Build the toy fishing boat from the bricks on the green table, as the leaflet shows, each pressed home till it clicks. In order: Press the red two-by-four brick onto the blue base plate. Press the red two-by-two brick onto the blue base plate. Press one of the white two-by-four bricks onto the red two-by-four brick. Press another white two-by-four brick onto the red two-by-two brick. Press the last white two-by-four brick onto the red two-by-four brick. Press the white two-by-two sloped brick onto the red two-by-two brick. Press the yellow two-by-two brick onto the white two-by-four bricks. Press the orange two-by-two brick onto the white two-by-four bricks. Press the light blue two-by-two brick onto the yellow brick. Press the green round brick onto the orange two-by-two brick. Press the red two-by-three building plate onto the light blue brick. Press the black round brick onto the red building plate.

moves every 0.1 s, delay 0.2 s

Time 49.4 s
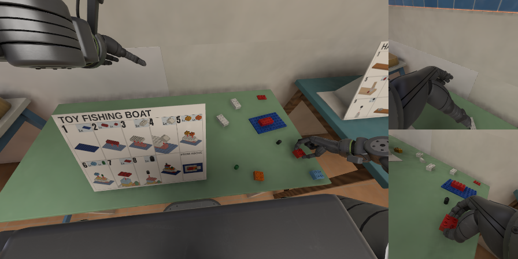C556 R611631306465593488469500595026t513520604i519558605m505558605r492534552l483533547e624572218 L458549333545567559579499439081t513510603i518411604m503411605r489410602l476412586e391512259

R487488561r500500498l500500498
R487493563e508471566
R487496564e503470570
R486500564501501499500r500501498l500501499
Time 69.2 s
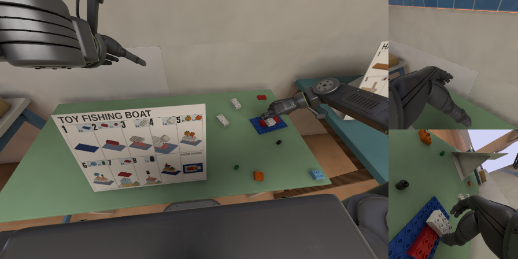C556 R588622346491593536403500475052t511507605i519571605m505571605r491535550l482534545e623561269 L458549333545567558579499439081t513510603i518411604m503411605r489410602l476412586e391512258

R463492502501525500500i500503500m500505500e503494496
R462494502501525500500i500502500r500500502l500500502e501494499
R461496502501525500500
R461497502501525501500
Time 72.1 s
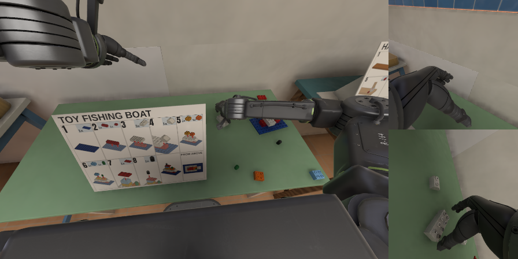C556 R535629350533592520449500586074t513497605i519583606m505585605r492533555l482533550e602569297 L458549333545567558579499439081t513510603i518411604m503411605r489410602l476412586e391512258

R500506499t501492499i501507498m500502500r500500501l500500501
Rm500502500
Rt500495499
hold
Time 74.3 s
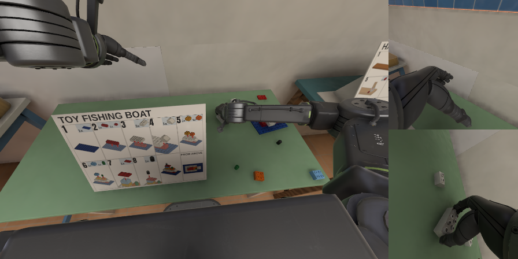C556 R536632351533592521448500585058t513506605i520577607m506576605r492534551l482533546e602569296 L458549333545567558579499439081t513510603i518411604m503411605r489410602l476412586e391512258

R564481498500508500500
R568488497500508500500
R569492497500508500500
R569495497500508500500r500501499l500501499
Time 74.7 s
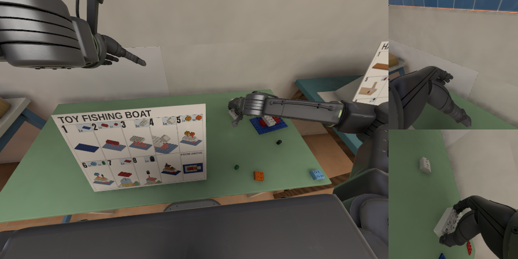C556 R555622351534592518455500589058t513506605i520577607m506576605r492535548l482534543e615563283 L458549333545567558579499439081t513510603i518411604m503411605r489410602l476412586e391512258

R569498497500508499500
R570499497500508499500
R569500498500508499500
R559499498500507500500
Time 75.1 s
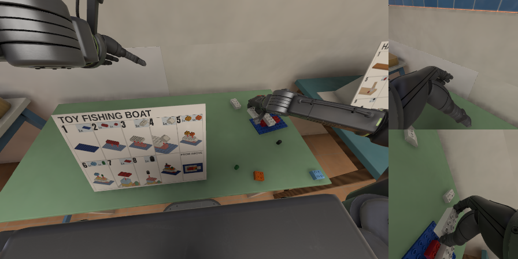C556 R574621350535592515461500592058t513506605i520577607m506576605r492535547l482535543e621561273 L458549333545567558579499439081t513510603i518411604m503411605r489410602l476412586e391512258

R547499498500506500500
R530499498
hold
hold
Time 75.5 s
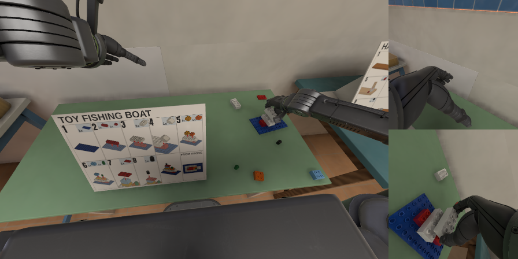C556 R593620350537592512468500595058t513506605i520577607m506576605r492535547l482535542e625560263 L458549333545567558579499439081t513510603i518411604m503411605r489410602l476412586e391512258

hold
hold
hold
R502501498500499499500
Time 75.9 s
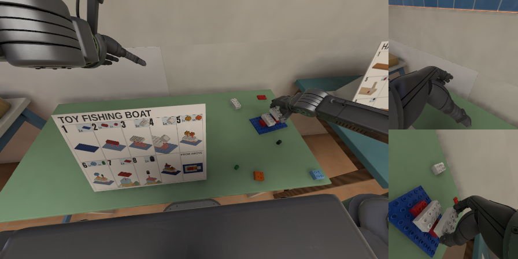C556 R597620349537592512470500595058t513506605i520577607m506576605r492535547l482535542e626559261 L458549333545567558579499439081t513510603i518411604m503411605r489410602l476412586e391512258

R503504497501498499500
R503512496
R501519497500498500500
R499519498500499500500
R498514498
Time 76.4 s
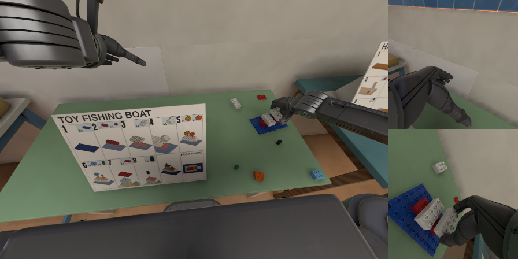C556 R598622349538592513469500595058t513506605i520577607m506576605r492535547l482535542e626559260 L458549333545567558579499439081t513510603i518411604m503411605r489410602l476412586e391512259

hold
R499504499
R499503499
R499503500
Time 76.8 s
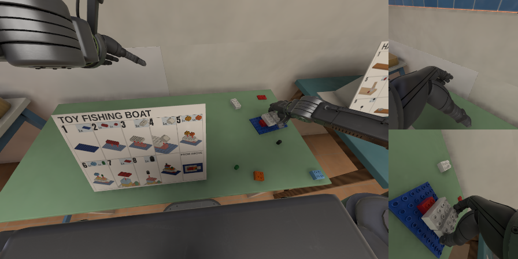C556 R598626349538592513468500595058t513506605i520577607m506576605r492535547l482535542e626560261 L458549333545567558579499439081t513510603i518411604m503411605r489410602l476412586e391512258

R499503501
R499502502
R500501500
R500501498
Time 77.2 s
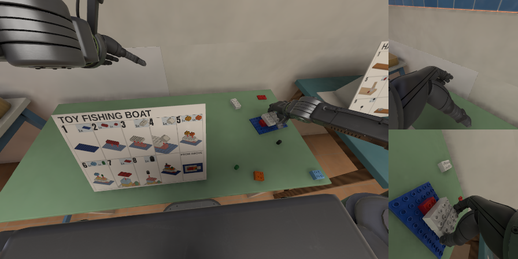C556 R597627349538592513468500595058t513506605i520577607m506576605r492535547l482535542e626560261 L458549333545567558579499439081t513510603i518411604m503411605r489410602l476412586e391512258

R501501496
R501501495
R500501497
R499502500
